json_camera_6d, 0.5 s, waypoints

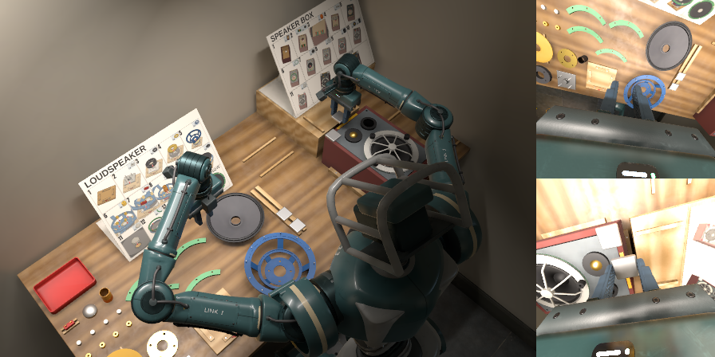R 234 -207 1681, 2 59 81, -69 -58 43, 39. L -164 96 1315, 0 58 81, 69 -59 42, 26. Base. Camera 1430, 0 -59 -81
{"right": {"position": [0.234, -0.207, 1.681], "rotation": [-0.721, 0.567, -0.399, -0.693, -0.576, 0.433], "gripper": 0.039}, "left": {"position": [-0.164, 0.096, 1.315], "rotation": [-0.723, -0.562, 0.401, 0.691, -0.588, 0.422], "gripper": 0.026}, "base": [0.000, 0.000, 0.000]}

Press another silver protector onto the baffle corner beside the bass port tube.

{"right": {"position": [0.326, -0.256, 1.721], "rotation": [-0.715, 0.576, -0.397, -0.699, -0.567, 0.435], "gripper": 0.000}, "left": {"position": [-0.164, 0.096, 1.315], "rotation": [-0.723, -0.562, 0.401, 0.691, -0.587, 0.422], "gripper": 0.026}, "base": [0.000, 0.000, 0.000]}
